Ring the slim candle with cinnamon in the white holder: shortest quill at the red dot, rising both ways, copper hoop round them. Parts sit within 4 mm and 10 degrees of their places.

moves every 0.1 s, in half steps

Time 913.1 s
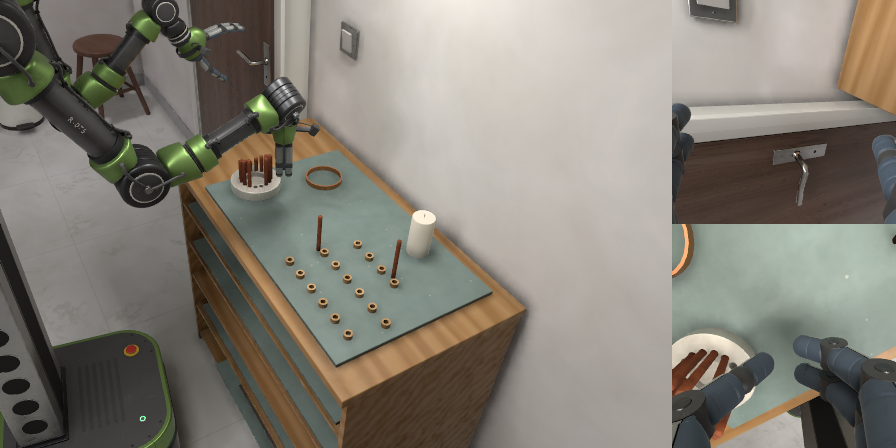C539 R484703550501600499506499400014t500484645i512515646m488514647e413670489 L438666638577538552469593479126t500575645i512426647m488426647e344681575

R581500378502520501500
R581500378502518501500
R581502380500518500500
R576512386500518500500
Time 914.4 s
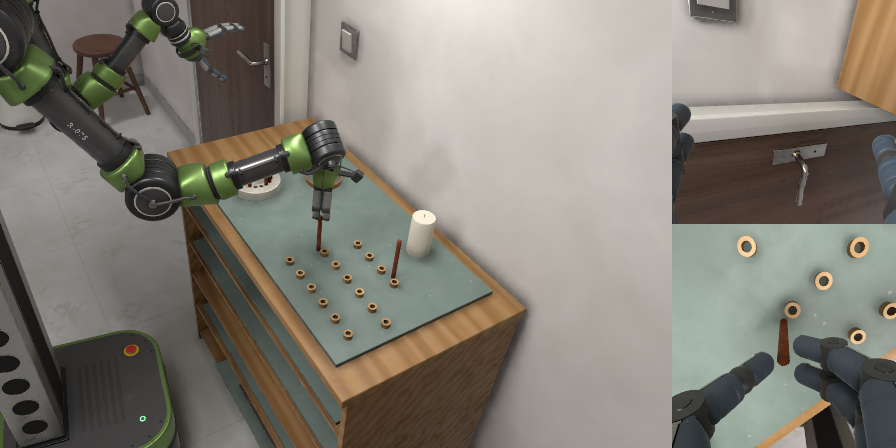C539 R507707516500600500487500401014t500484645i512515646m488514647e423668477 L438666638577538552469593479126t500575645i512426647m488426647e344681575

hold
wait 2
R497510501
R499520502
R499524502t500502500i500499500m500498500
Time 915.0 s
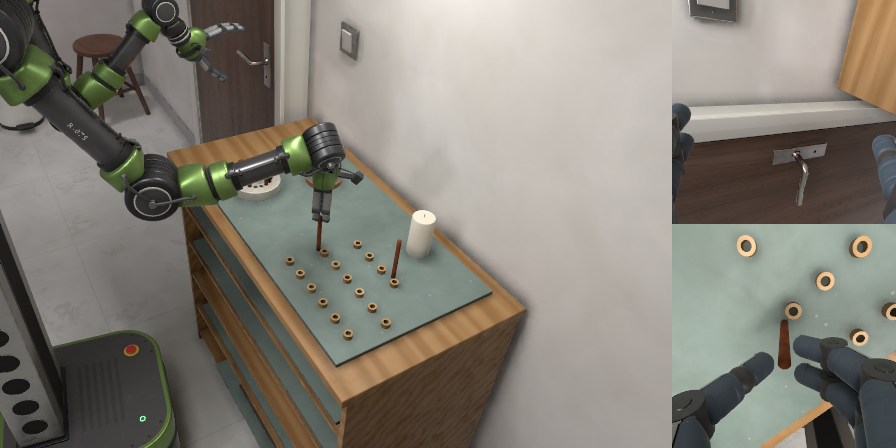C539 R507709516500600500487500401014t500484645i512515646m488514647e423668477 L438666638577538552469593479126t500575645i512426647m488426647e344681575

R497520501i500498500m500499500
R497512501i500499500m500498500
Ri500499500m500499500
R498502499m500500501
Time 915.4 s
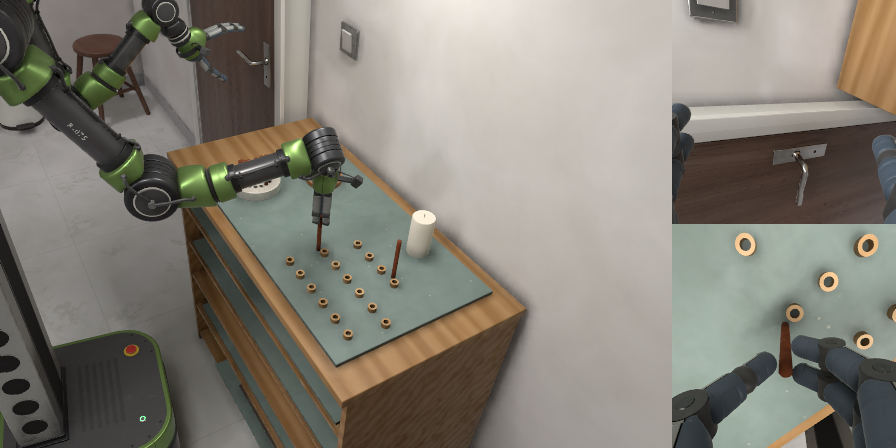C539 R507711516500600500487500401011t500486645i512514646m488513647e422668477 L438666638577538552469593479126t500575645i512426647m488426647e344681575

Rt500504500i500497500m500496500
Rt500505500i500496500m500495500
Rt500505500i500496500m500494499
Rt500499500i500496500m500499499
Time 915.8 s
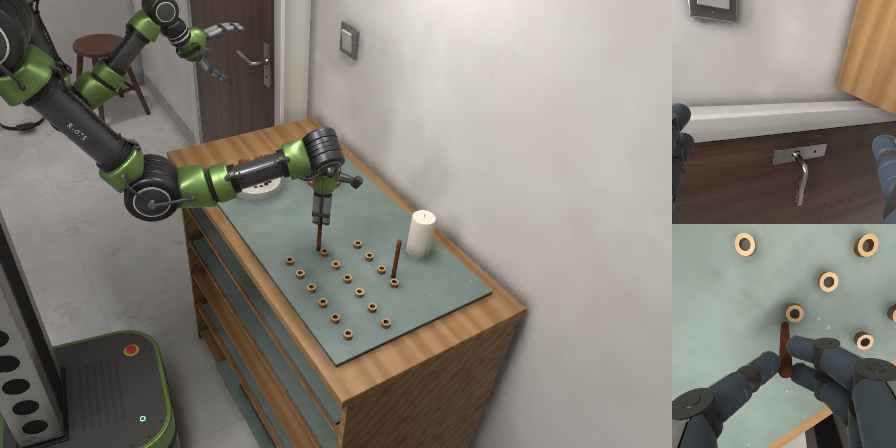C539 R507711516500600500487500401005t500489646i512510646m488511647e422668477 L438666638577538552469593479126t500575645i512426647m488426647e344681575

Ri500496500
Rt500499499i500496500
Ri500495500
Rt500503499i500500499m500498500
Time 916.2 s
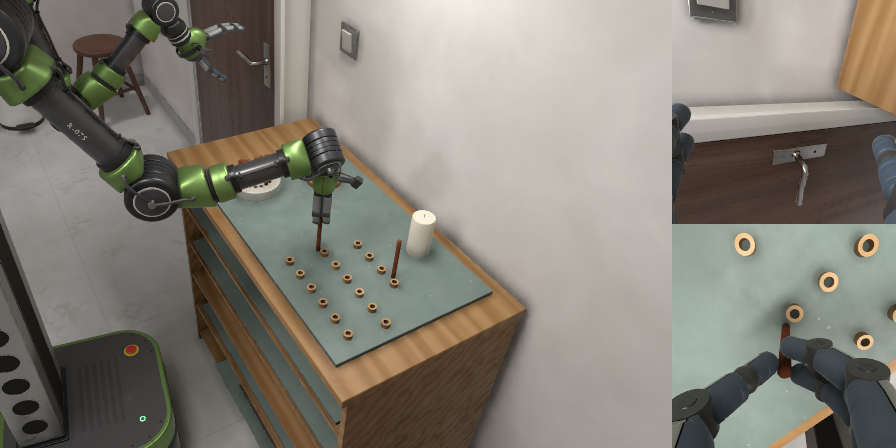C539 R507711516500600500487500401005t500487645i512506646m488511647e422668477 L438666638577538552469593479126t500575645i512426647m488426647e344681575

R497496501
R493490506i500502500
R485480515m500497499
R467460538
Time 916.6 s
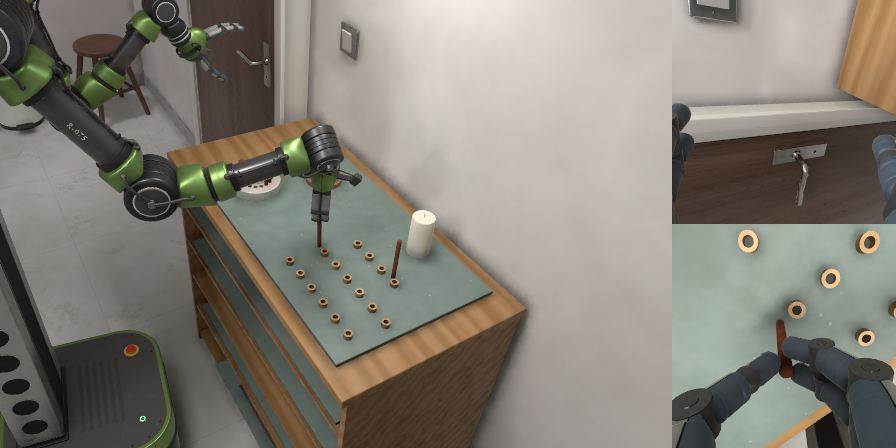C539 R507710517500600500487500401004t500489645i512507646m488511647e422668478 L438666638577538552469593479126t500575645i512426647m488426647e344681575

R446444562497502501500
R427446587
R414458603497504503500
R408476611497504503500
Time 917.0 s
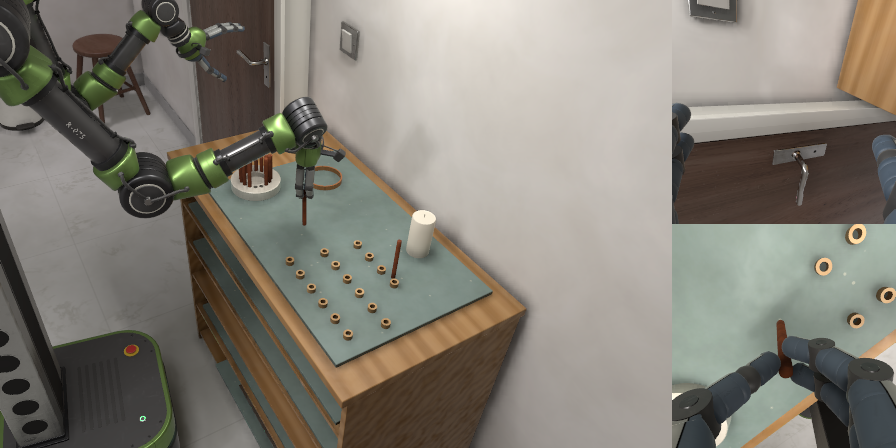C539 R497703529499600499486499401004t500489645i512507646m488511647e417670482 L438666638577538552469593479126t500575645i512426647m488426647e344681575

R405486614497504503500
R402494615
R402498615498502504500
R402498615498504504500
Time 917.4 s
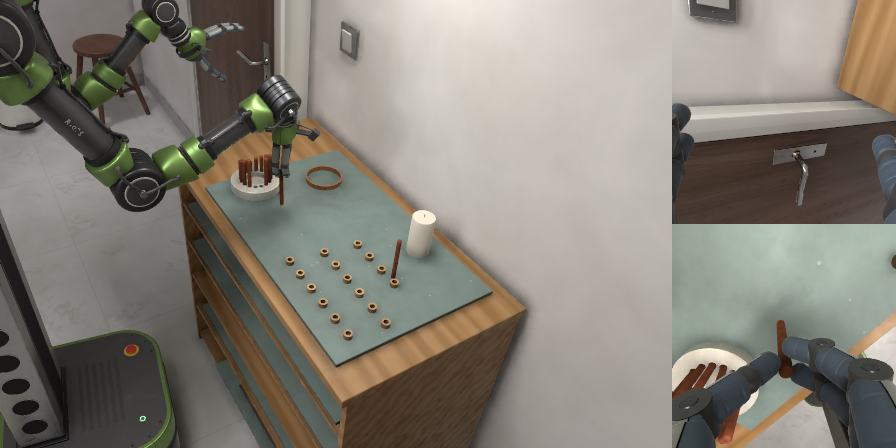C539 R482701547498600497485496401004t500489645i512507646m488511647e411672488 L438666638577538552469593479126t500575645i512426647m488426647e344681575

R405500612
R411500604
R424502589500502500500
R445506564
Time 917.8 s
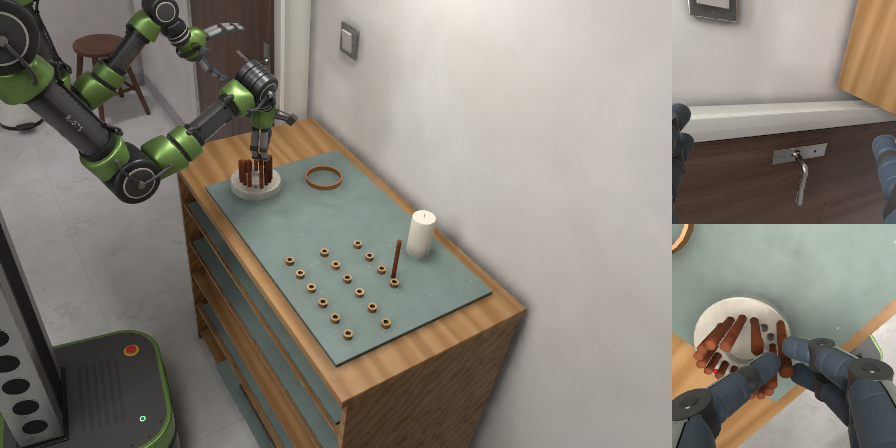C539 R466701566497600496483495402004t500489645i512507646m488511647e406672494 L438666638577538552469593479126t500575645i512426647m488426647e344681575

R466508540
R482506516
hold
hold
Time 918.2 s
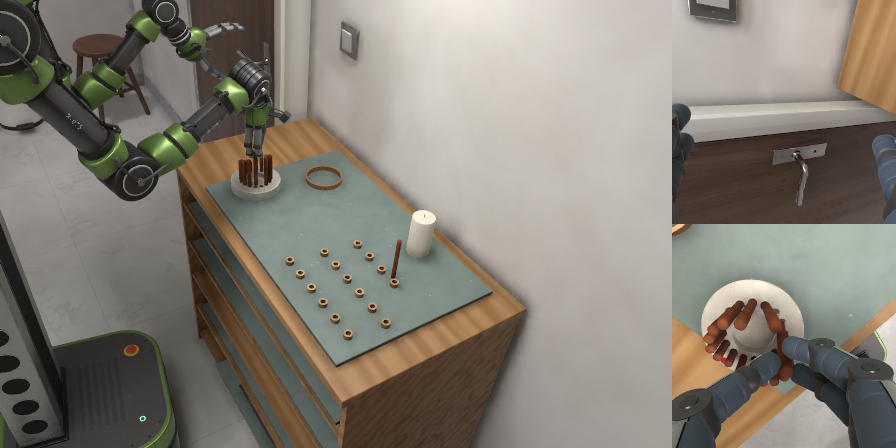C539 R463703570497600496482495402004t500489645i512507646m488511647e404672496 L438666638577538552469593479126t500575645i512426647m488426647e344681575

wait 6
R500500496
R498502495
R498504495
R497504497
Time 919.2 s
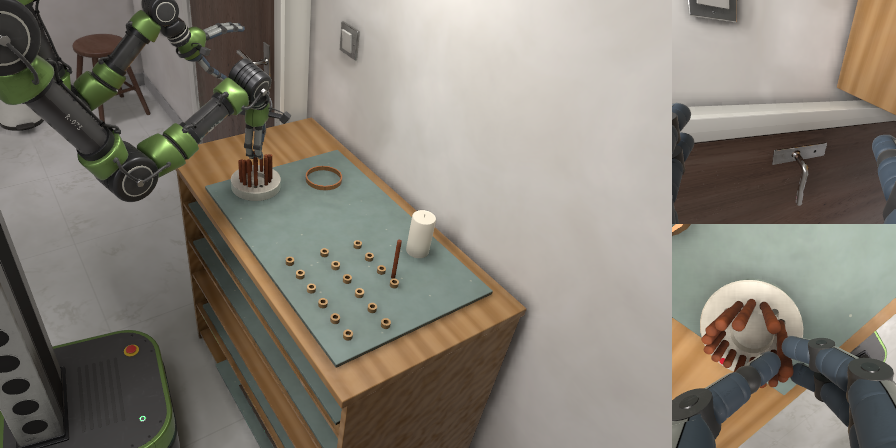C539 R463703569497600496483495402004t500489645i512507646m488511647e404672495 L438666638577538552469593479126t500575645i512426647m488426647e344681575

R498506499
R498508499
R498510499
R499512497
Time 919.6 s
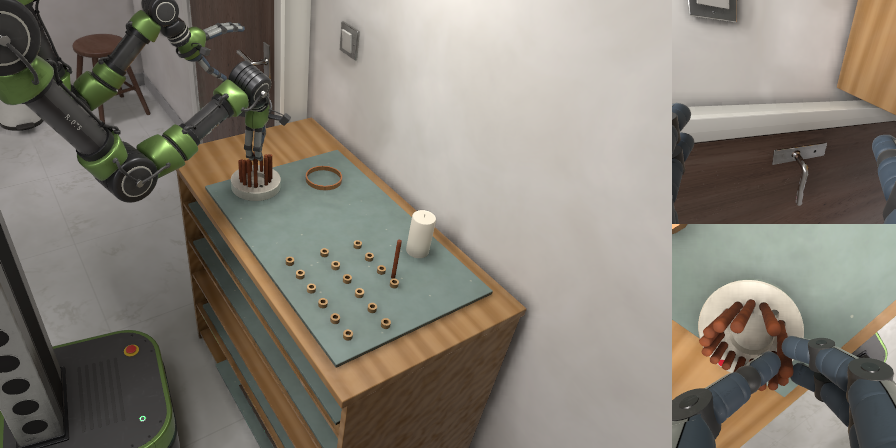C539 R463704569497600496483495402004t500489645i512507646m488511647e404672495 L438666638577538552469593479126t500575645i512426647m488426647e344681575

hold
hold
hold
hold
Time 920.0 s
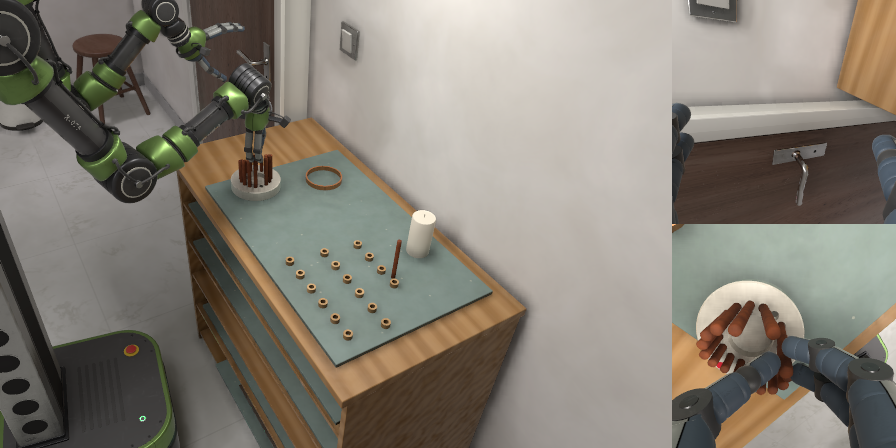C539 R463706569497600496483495402004t500489645i512507646m488511647e404672495 L438666638577538552469593479126t500575645i512426647m488426647e344681575

R498506499
R496510498t500501500
R496510498m500499500
Rt500499500i500501500m500501500
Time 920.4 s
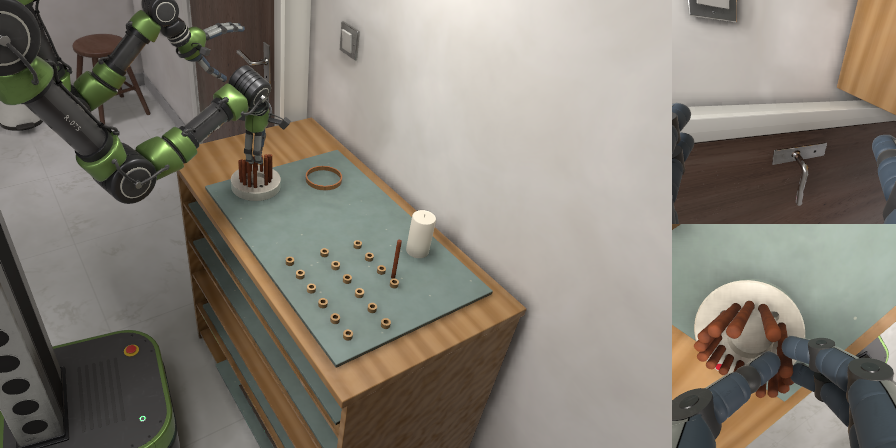C539 R463707569497600496482495402004t500489645i512507646m488511647e403672495 L438666638577538552469593479126t500575645i512426647m488426647e344681575

Rt500498500i500503500m500502500
Rt500496500i500504500m500504500
Rt500496500i500504500m500504500
Rt500498500i500505500
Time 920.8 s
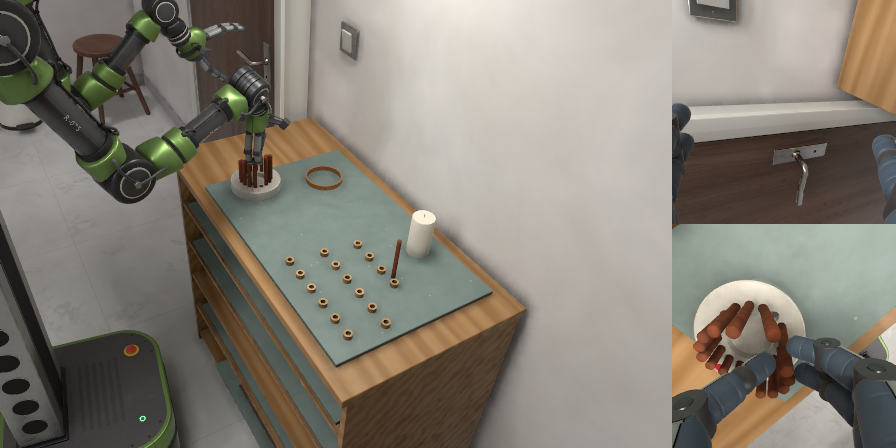C539 R463707569497600496483495402012t500485645i512511646m488515647e403672495 L438666638577538552469593479126t500575645i512426647m488426647e344681575

Rt500499500m500501499
hold
hold
hold
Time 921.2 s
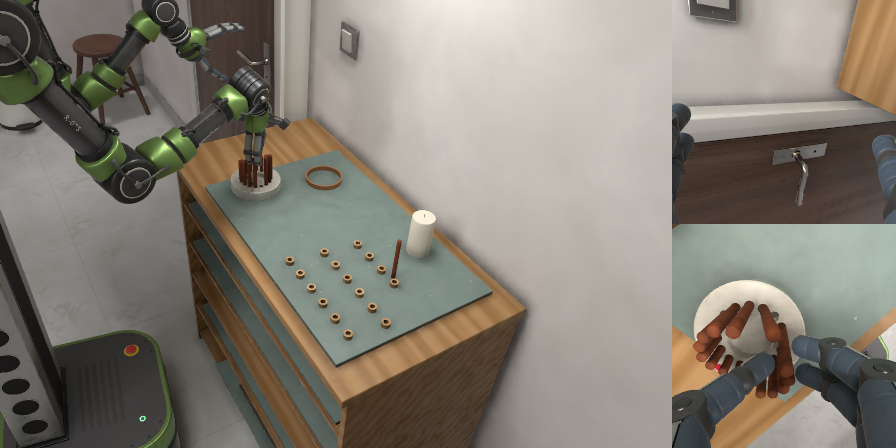C539 R463707569497600496483495402014t500484645i512514646m488515646e403672495 L438666638577538552469593479126t500575645i512426647m488426647e344681575

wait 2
R499492497
R501484498500498500500
R503474499501492498500
R506470500503484499500
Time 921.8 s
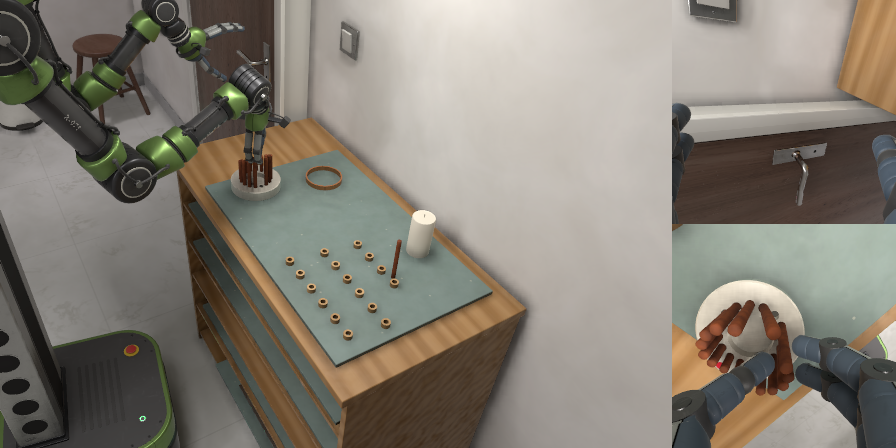C539 R463705569497600496484495401014t500484645i512514646m488515646e404672495 L438666638577538552469593479126t500575645i512426647m488426647e344681575

R511476500503474497500
R513486499505464498500
R515494500505458498500
R518498499505456498500
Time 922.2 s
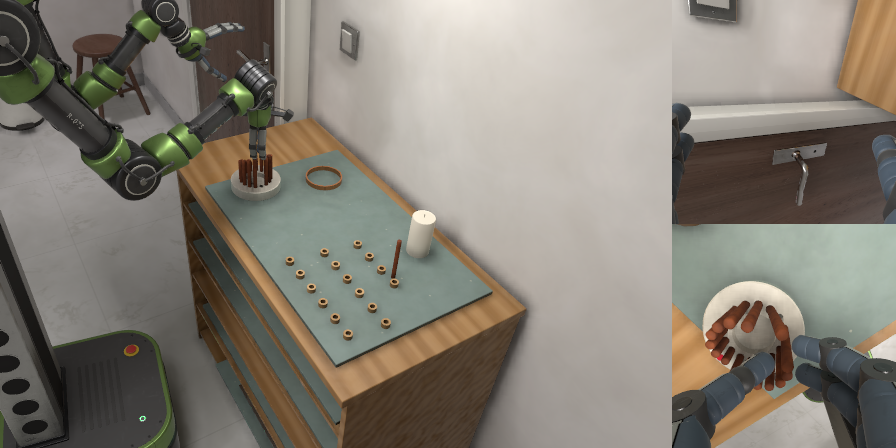C539 R465703570499600498501498400014t500484645i512514646m488515646e406671496 L438666638577538552469593479126t500575645i512426647m488426647e344681575

R517502501505458498500
R515508500503462499500
R511516500503470499500
R507522499502480501500
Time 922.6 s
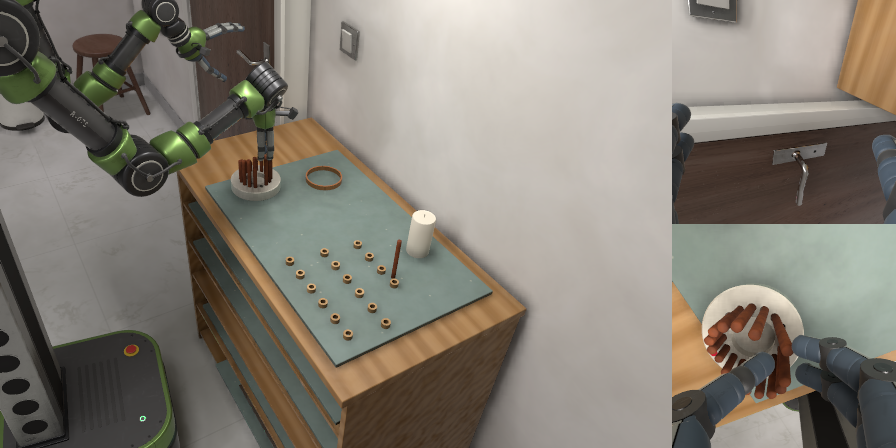C539 R468704570500600499522499403014t500484645i512514646m488515646e410669497 L438666638577538552469593479126t500575645i512426647m488426647e344681575

R503520497500488500500
R501514498
R498508504
R497502507
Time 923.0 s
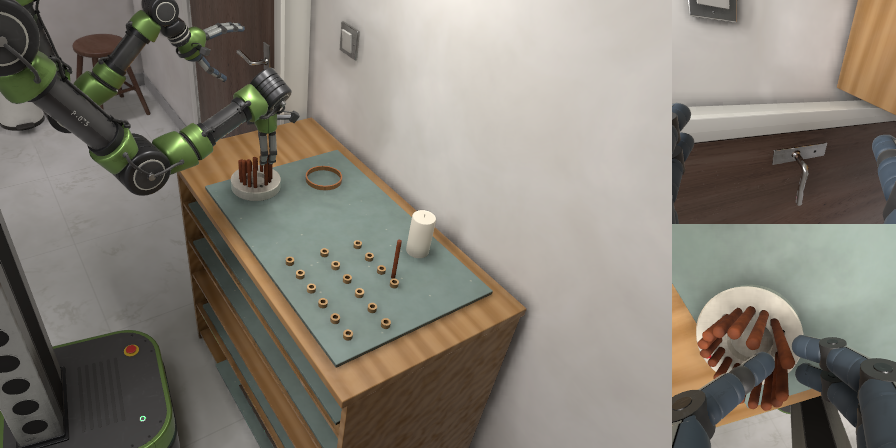C539 R469707570500600499527499404014t500484645i512514646m488515646e411668497 L438666638577538552469593479126t500575645i512426647m488426647e344681575

R496500509
R497498507
R497498507
R497498507
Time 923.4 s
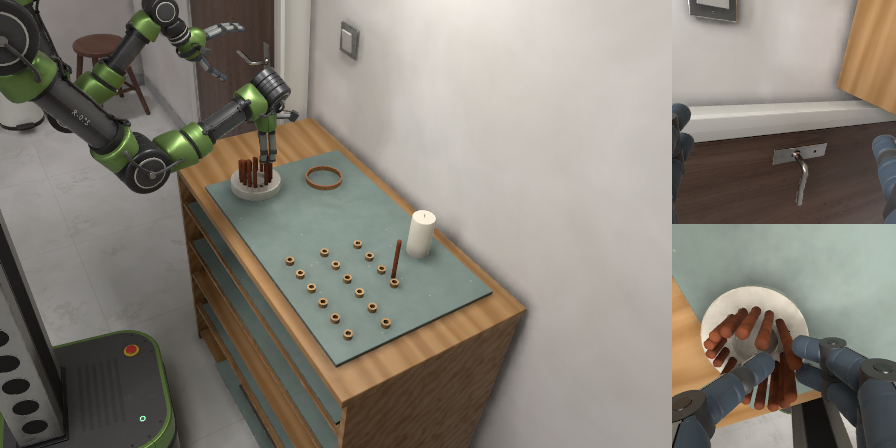C539 R469707572500600499527499404014t500484645i512514646m488515646e411668498 L438666638577538552469593479126t500575645i512426647m488426647e344681575

R497498507
R498498506
R498498506
R498498506
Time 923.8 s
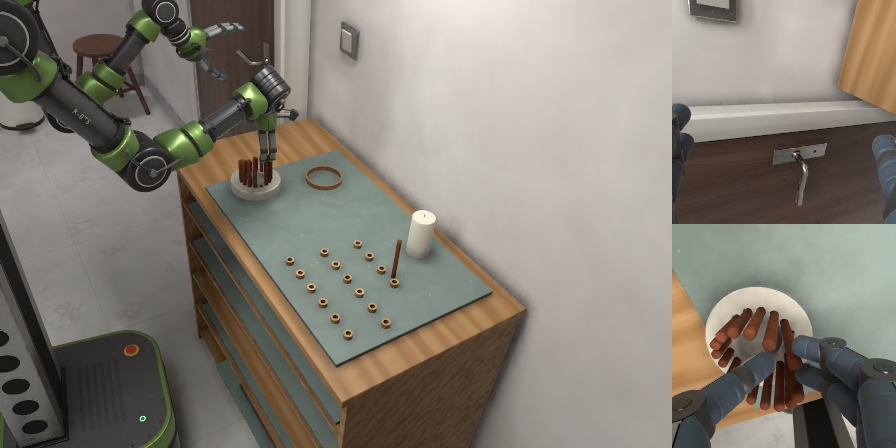C539 R468707573500600499527499404014t500484645i512514646m488515646e411668499 L438666638577538552469593479126t500575645i512426647m488426647e344681575

hold
R497498501
hold
hold
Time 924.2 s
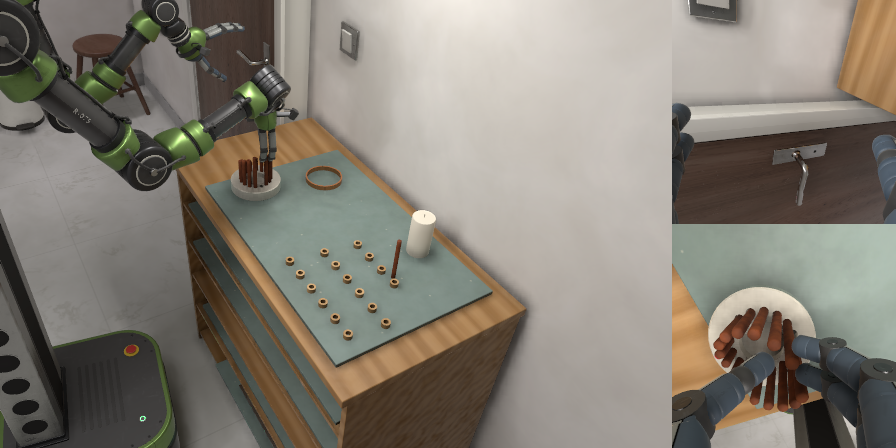C539 R468707574500600499527499404014t500484645i512514646m488515646e411667499 L438666638577538552469593479126t500575645i512426647m488426647e344681575

hold
hold
hold
hold
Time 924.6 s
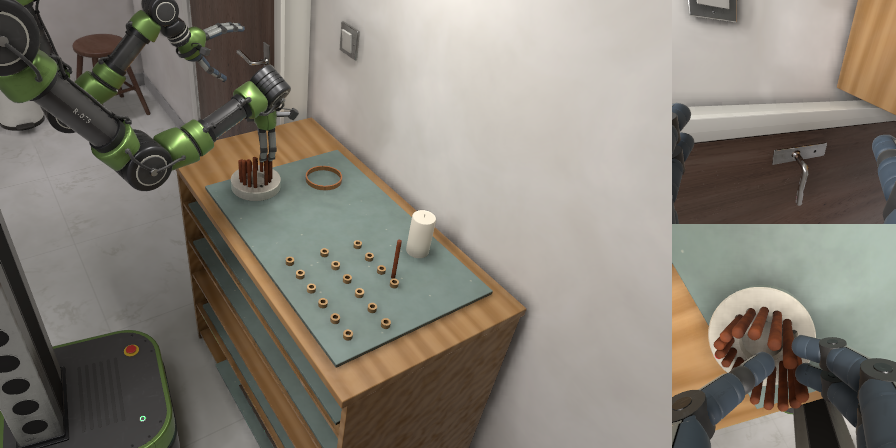C539 R468707574500600499527499404014t500484645i512514646m488515646e411667499 L438666638577538552469593479126t500575645i512426647m488426647e344681575

hold
hold
hold
hold
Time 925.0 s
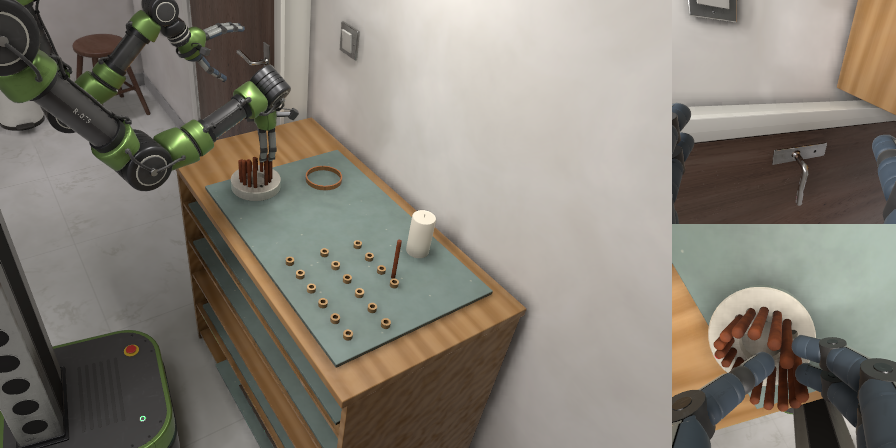C539 R468707574500600499527499404014t500484645i512514646m488515646e411667499 L438666638577538552469593479126t500575645i512426647m488426647e344681575

hold
hold
hold
hold
R499496497
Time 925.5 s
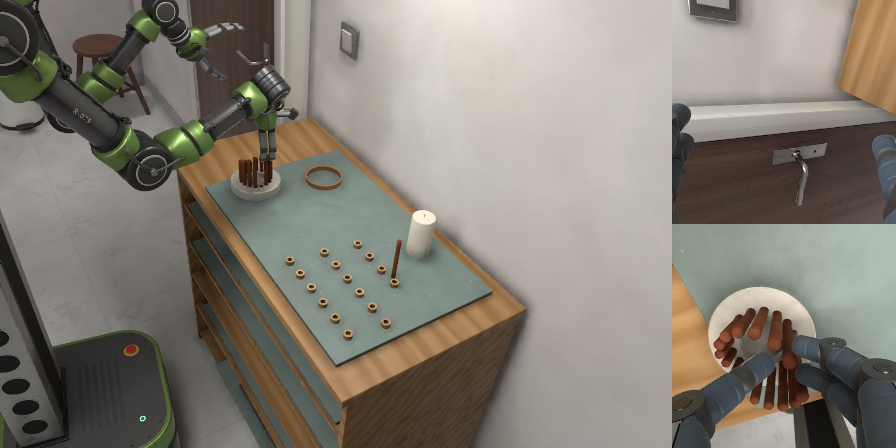C539 R468707574500600499527499404014t500484645i512514646m488515646e411667499 L438666638577538552469593479126t500575645i512426647m488426647e344681575

R502488496
R506480492500502500500
R523470475500508500500
R543464453500514500500
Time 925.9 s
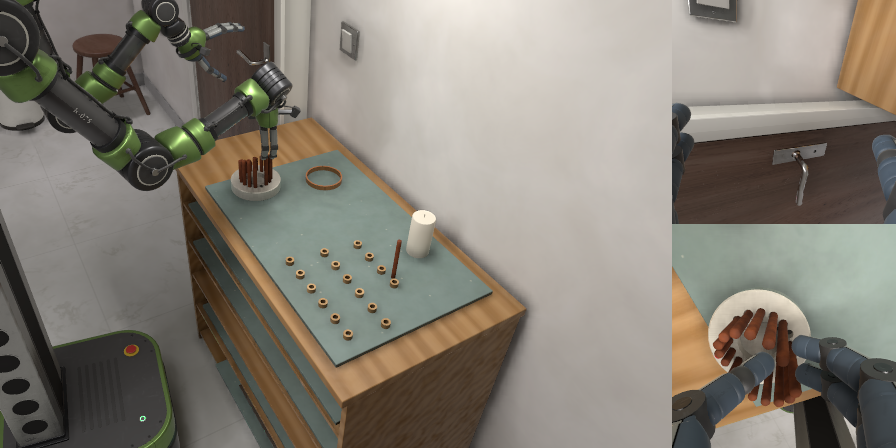C539 R470704572500600499525499403014t500484645i512514646m488515646e412667499 L438666638577538552469593479126t500575645i512426647m488426647e344681575

R569472429502522501500
R587482411502528501500
R601492399500530500500
R605496394501532498500
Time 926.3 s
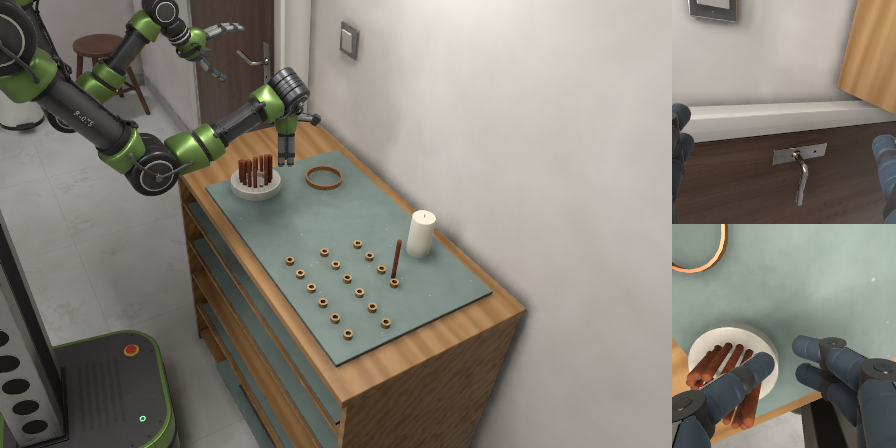C539 R484701559499600500511500401014t500484645i512514646m488515646e416667495 L438666638577538552469593479126t500575645i512426647m488426647e344681575

R606498392499532497500
R606498392501532498500
R606498392500532500500
R606500392500534500500
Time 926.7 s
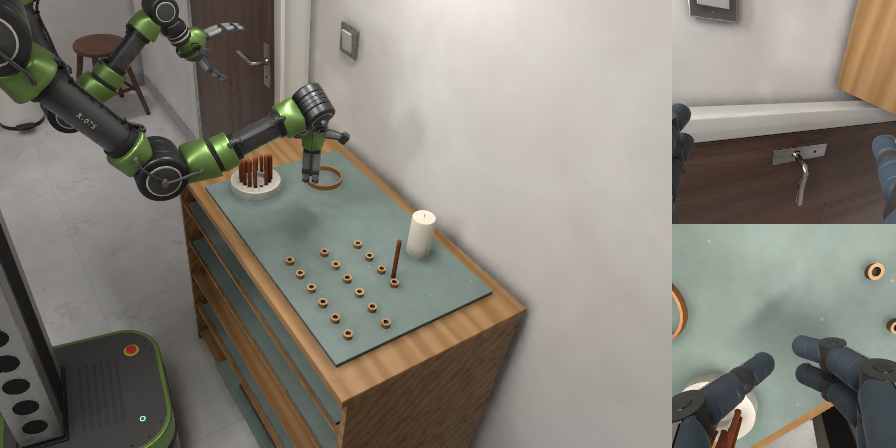C539 R502701542499600500493500400014t500484645i512514646m488515646e423665489 L438666638577538552469593479126t500575645i512426647m488426647e344681575

R606498392498534499500
R606498392498534499500
R606498392499532497500
R606498392501532498500
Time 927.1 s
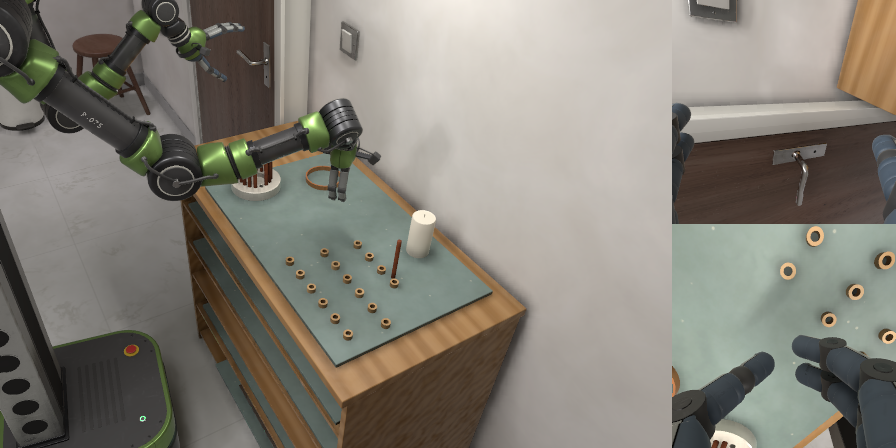C539 R517701528499600500477500403014t500484645i512514646m488515646e432660484 L438666638577538552469593479126t500575645i512426647m488426647e344681575

R606498392501532498500
R606496392501532498500
R605498394498532499500
R604498396498532499500
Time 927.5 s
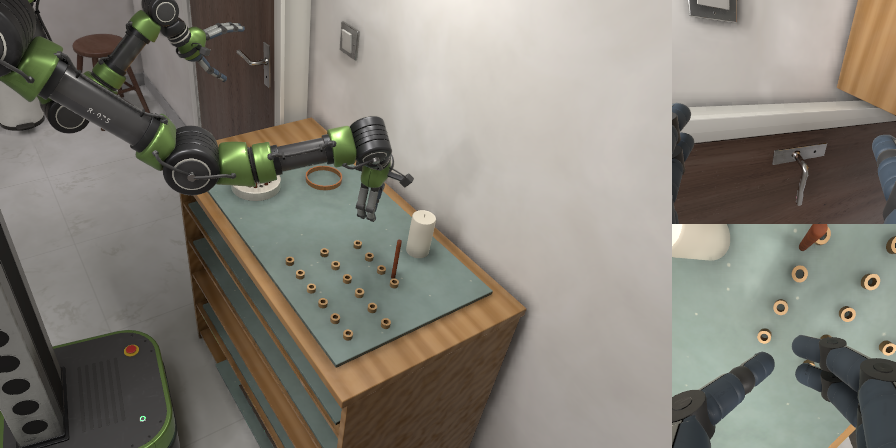C539 R537701509499600500458500409014t500484645i512514646m488515646e443651478 L438666638577538552469593479126t500575645i512426647m488426647e344681575

R597506402498530499500
R587514411499528497500
R562516435499520497500
R537514457499514497500
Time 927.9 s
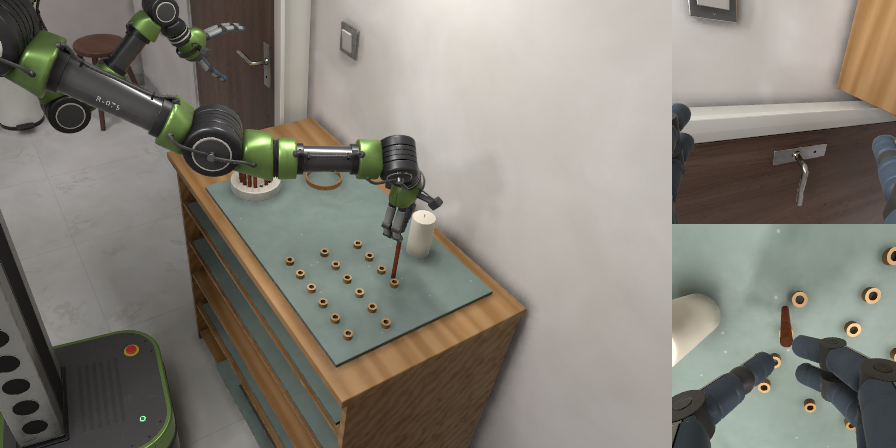C539 R550704495499600500445500416014t500484645i512514646m488515646e454636473 L439666638577538552469593479126t500575645i512426647m488426647e344681574

R516508478
hold
hold
hold
R496498500
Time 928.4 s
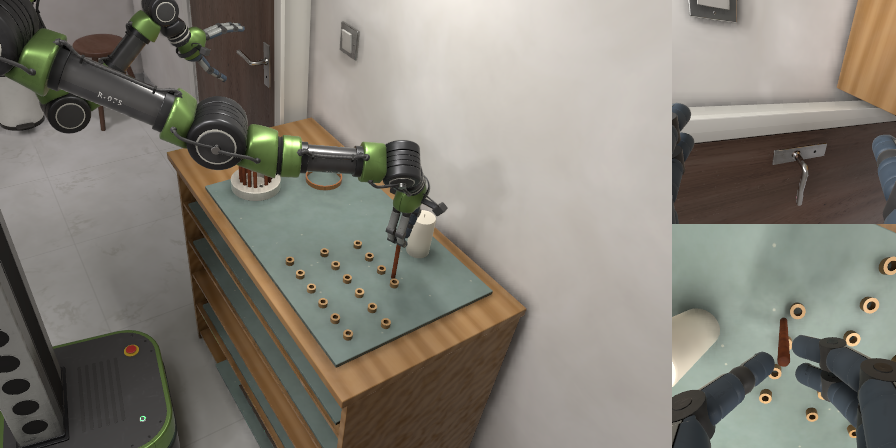C539 R552705494500600500444500417014t500484645i512514646m488515646e457632472 L438666638577538552469593479126t500575645i512426647m488426647e344681574

hold
R496500500
R496508500
R496518500
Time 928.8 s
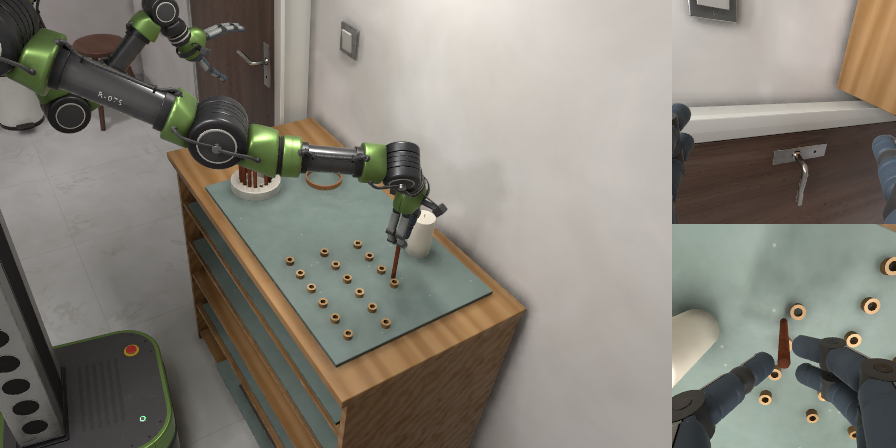C539 R552706494500600500444500417014t500484645i512514646m488515646e457632472 L438666638577538552469593479126t500575645i512426647m488426647e344681574

R496520500t500502499i500499500m500499500
R496518500t500501500m500498500
Rt500502500m500499500
R496504500t500501500
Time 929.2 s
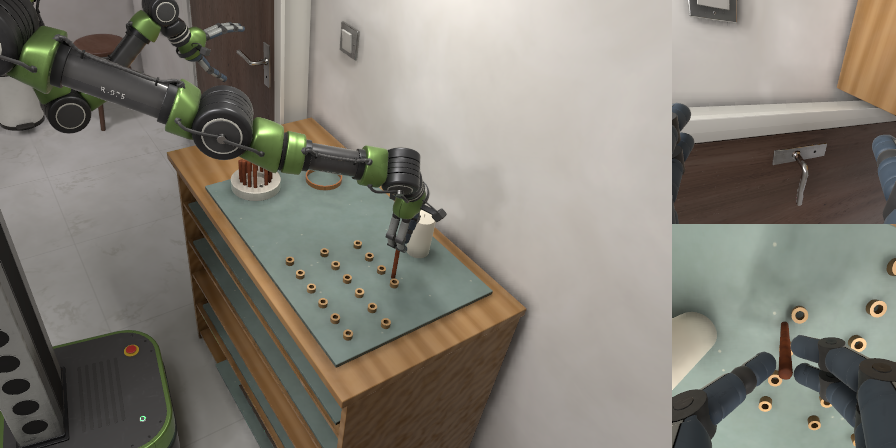C539 R552709494500600500444500417011t500486645i512514646m488514646e460627472 L439666638577538552469593479126t500575645i512426647m488426647e344681574

R494500500t500499500i500501500
Rt500504500i500497500m500496500
Ri500496500
Rm500495500
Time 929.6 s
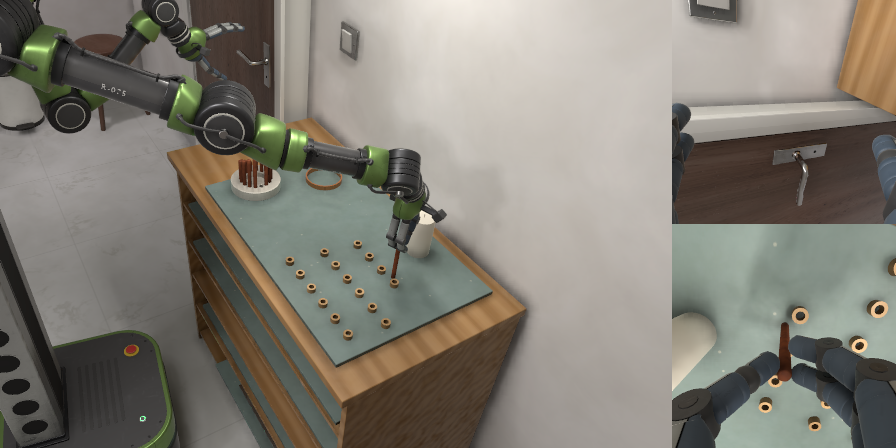C539 R552709494500600500444500417006t500489645i512511646m488512647e461624472 L438666638577538552469593479126t500575645i512426647m488426647e344681574

Rt500505500i500496500m500495500
Rt500499500i500496500m500501500
Rt500499500i500496501m500501500
Ri500496500
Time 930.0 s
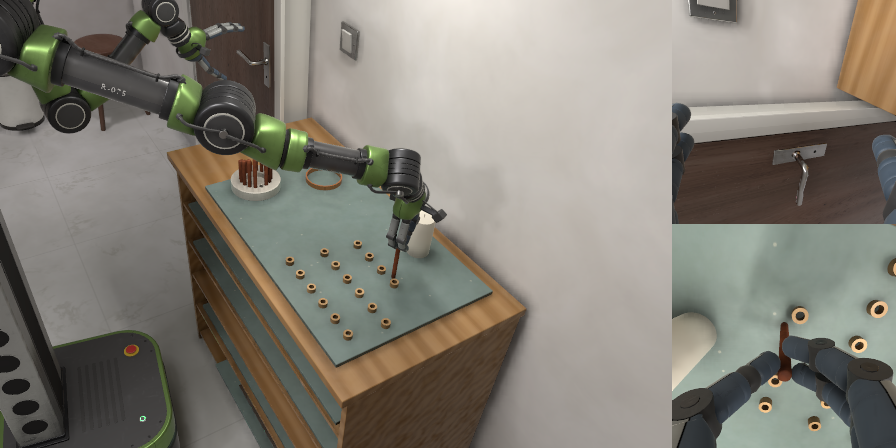C539 R552709494500600500444500417005t500488646i512508647m488512647e461624472 L438666638577538552469593479126t500575645i512426647m488426647e344681574

Rt500504499i500500499m500496499
Ri500501499
R494492500
R494486500
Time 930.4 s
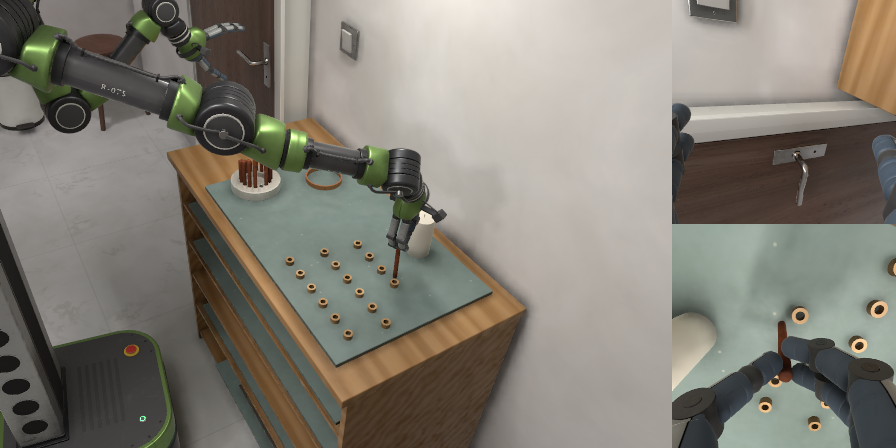C539 R552709494500600500444500417002t500490645i512507646m488511647e461625472 L438666638577538552469593479126t500575645i512426647m488426647e344681574

R494476500
R491470501t500501499
R494474500
R494482500
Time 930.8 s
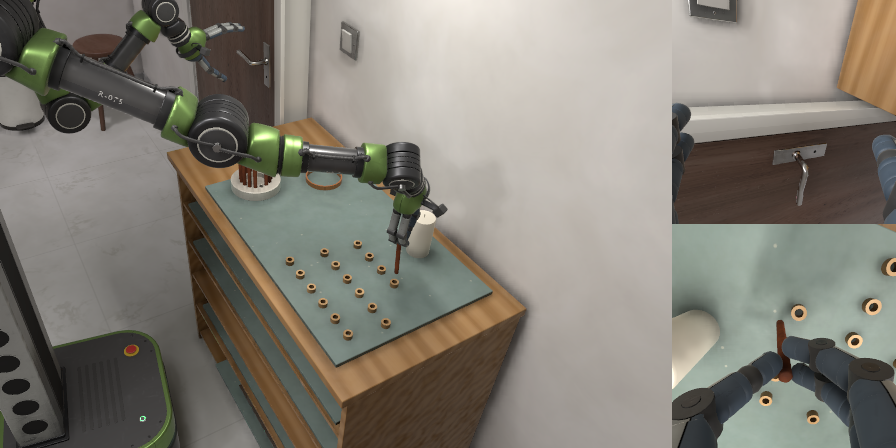C539 R552706494500600500444500417003t500490645i512507646m488511647e458631472 L438666638577538552469593479126t500575645i512426647m488426647e344681574

hold
hold
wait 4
R493496501
R490496502
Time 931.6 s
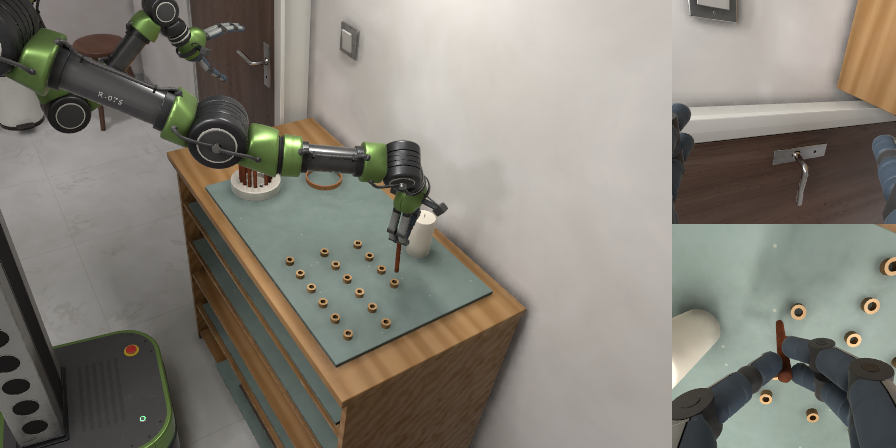C539 R552705494500600500444500417003t500490645i512507646m488511647e457632472 L438666638577538552469593479126t500575645i512426647m488426647e344681574

hold
R493496501
hold
hold
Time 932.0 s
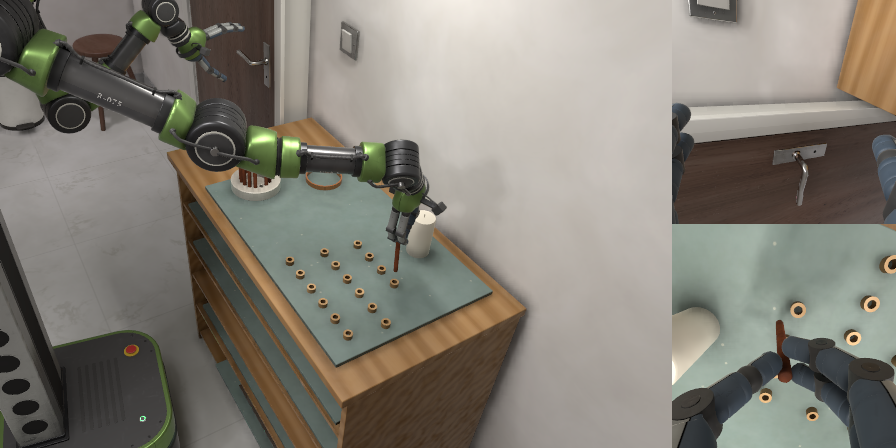C539 R552705494500600500444500417003t500490645i512507646m488511647e456633472 L438666638577538552469593479126t500575645i512426647m488426647e344681574

R491490505502498501500
R481482514502494501500
R463460532500486500500
R442438550500478500500
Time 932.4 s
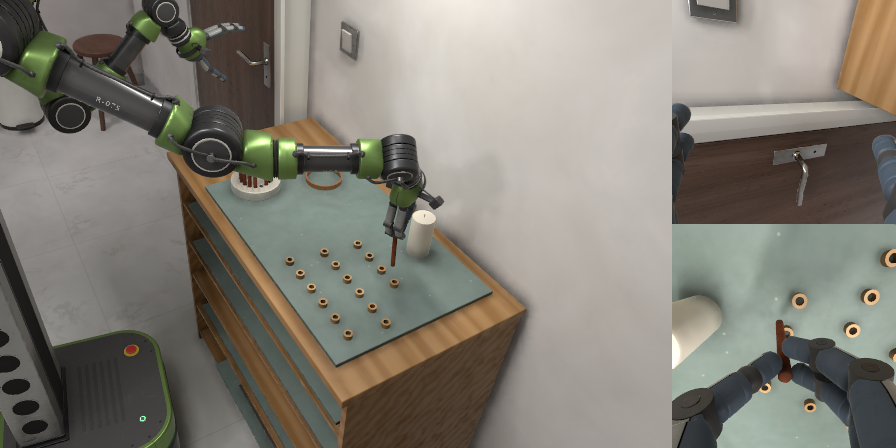C539 R549701497500600500447500415003t500490645i512507646m488511647e454637473 L439666638577538552469593479126t500575645i512426647m488426647e344681574

R426420562500472500500
R417412569499470502500
R413408574499468502500
R412408576498468504500
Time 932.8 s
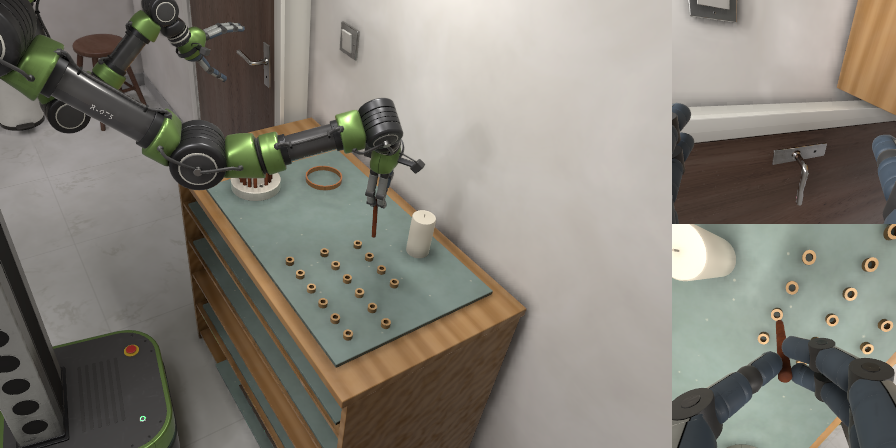C539 R538690507500600500460500408003t500490645i512507646m488511647e447647476 L438666638577538552469593479126t500575645i512426647m488426647e344681574

R410416581498466504500
R406426584498464504500
R401446591498462504500
R395466595498460504500
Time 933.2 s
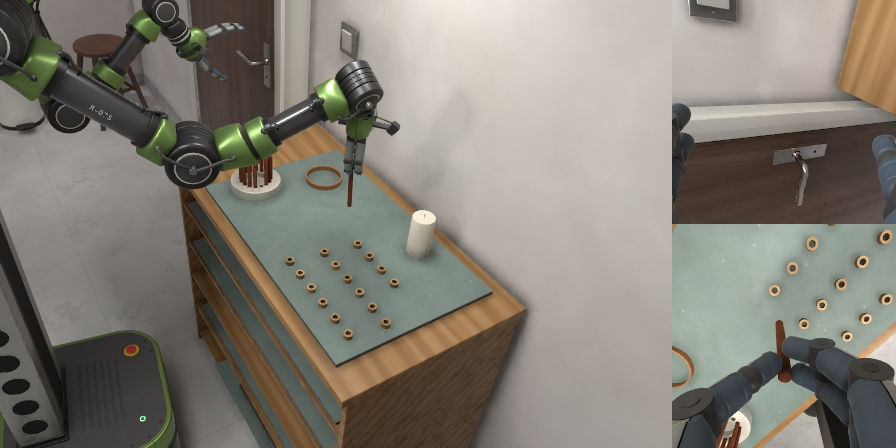C539 R522677522499600499481499402003t500490645i512507646m488511647e442651482 L438666638577538552469593479126t500575645i512426647m488426647e344681575

R393482596498458504500
R392492598498458504500
R392494598499458502500
R391498600497458501500
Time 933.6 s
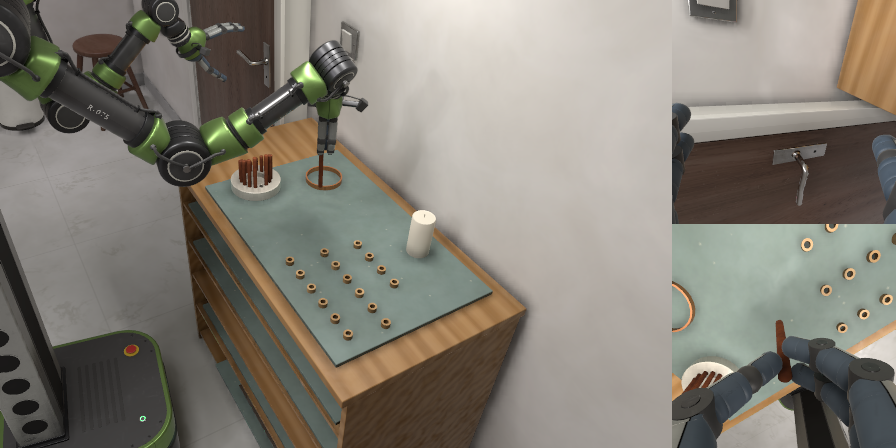C539 R507675535498600497501498400003t500490645i512507646m488511647e435655489 L438666638577538552469593479126t500575645i512426647m488426647e344681575

R392498598497458501500
R392500598497458503500
R392498598498458504500
R392498598499458502500
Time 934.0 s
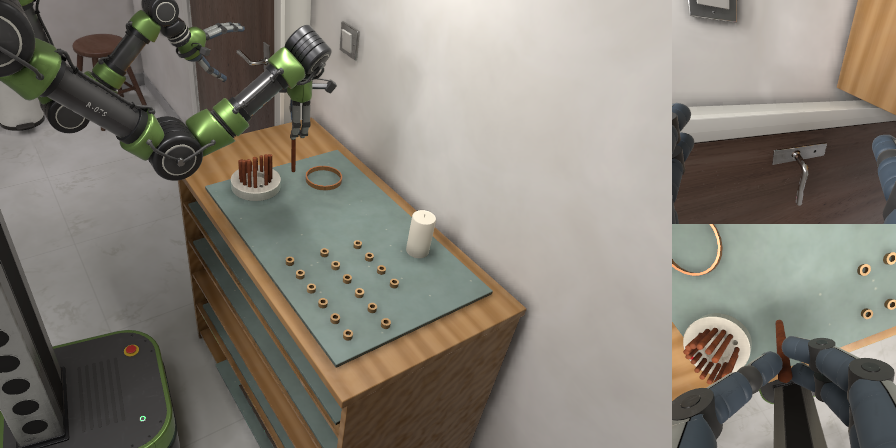C539 R488675553498600495527496404003t500490645i512507646m488511647e429658497 L438666638577538552469593479126t500575645i512426647m488426647e344681575

R392498598499458502500
R394500592497460501500
R408502581497464501500
R425510564499472502500
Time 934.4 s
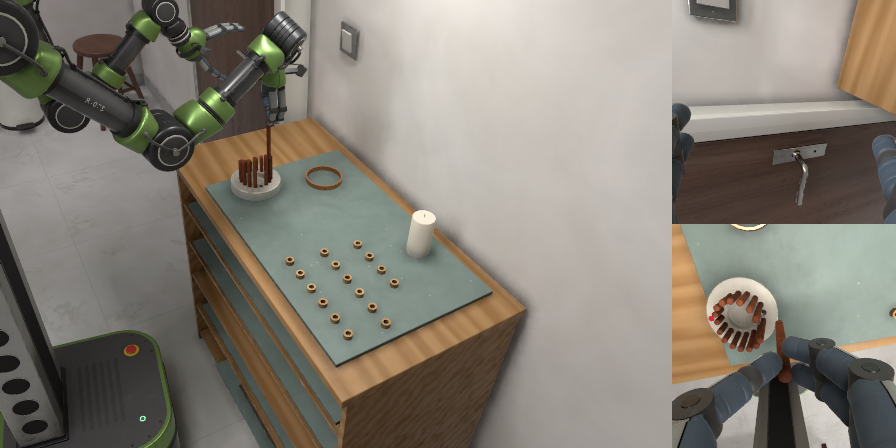C539 R472676568500600493547494412003t500490645i512507646m488511647e422658505 L438666638577538552469593479126t500575645i512426647m488426647e344681575

R450530542499482502500
R472556521500490500500
R488582508
R496598500
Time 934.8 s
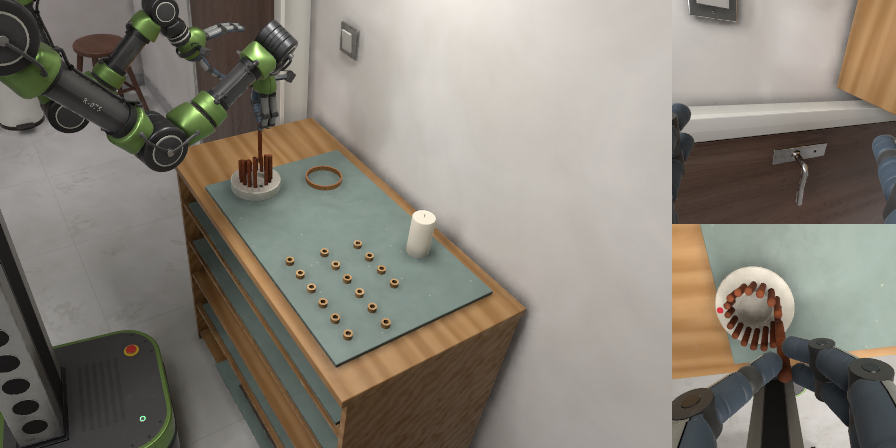C539 R467683572500600493552494415003t500490645i512507646m488511647e419660506 L438666638577538552469593479126t500575645i512426647m488426647e344681575

R498600499
R499590497
R499564497
R499538497
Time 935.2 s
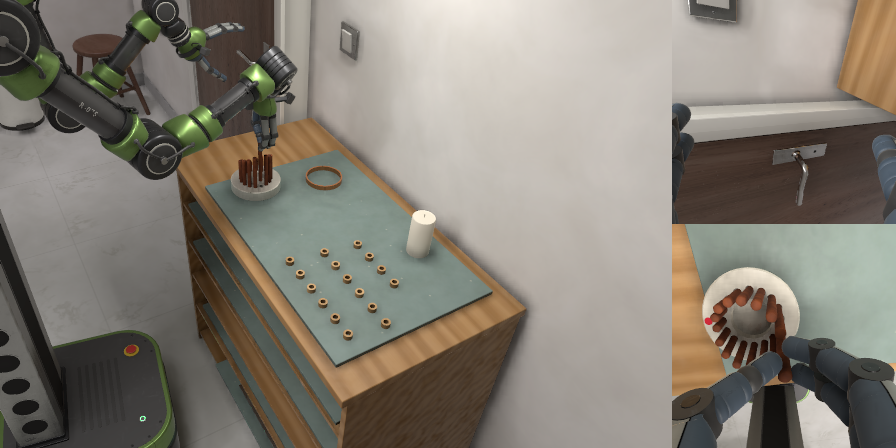C539 R467698572500600493553494415003t500490645i512507646m488511647e416663504 L438666638577538552469593479126t500575645i512426647m488426647e344681575

R499518497
R499506497500500500500
hold
hold
hold
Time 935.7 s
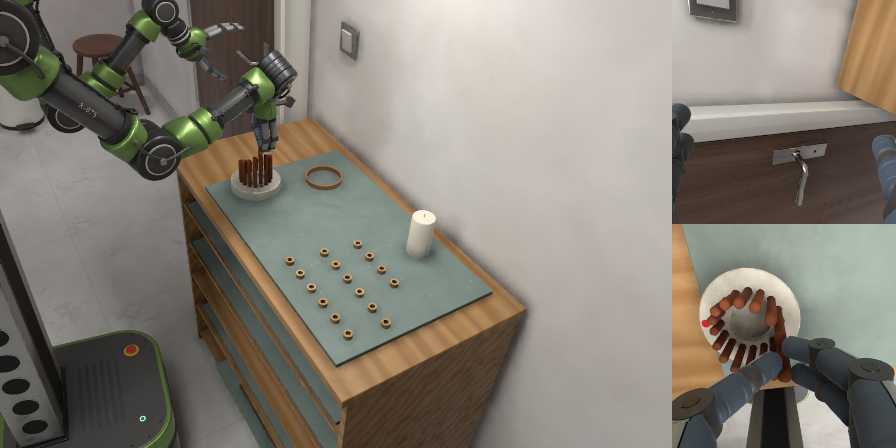C539 R467700572500600493553494415003t500490645i512507646m488511647e415663503 L438666638577538552469593479126t500575645i512426647m488426647e344681575

hold
hold
R500500496
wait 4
R501502498
